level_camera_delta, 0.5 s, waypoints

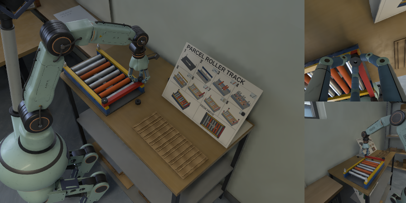R -60 1013 1050, 1 100 0, -17 0 -99, 23, tips 0 -20 145, 18 10 145, -15 9 144. Base. Camera 1108, 0 75 66, 100 0 0

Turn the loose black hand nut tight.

R500499501501571500486t500509496i487493493m508495495 B500500500
